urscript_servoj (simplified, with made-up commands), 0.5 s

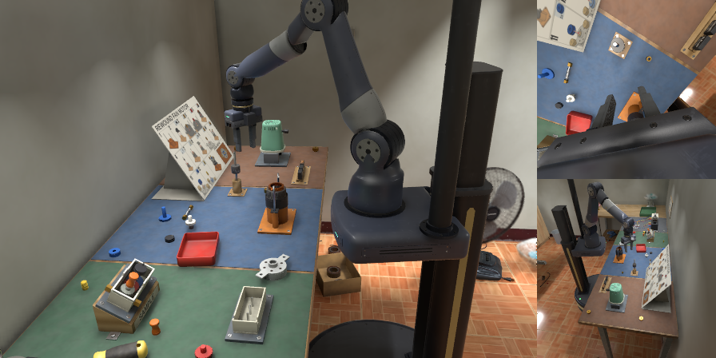R joints 36 30 87 0 62 19, 415 -262 199, 0 0 -100, -82 -57 0, 43. Torso joints 523. Base. Camera 344 1082 668, 0 -92 -40, -100 2 -5
servoj([0.6352, 0.5293, 1.5250, -0.0009, 1.0896, 0.3244])
rq_move(156)
set_torso([0.523])
set_base([0.000, 0.000, 0.0000])

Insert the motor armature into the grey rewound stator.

servoj([0.6941, 0.7251, 1.2462, -0.0035, 1.1676, 0.2664])
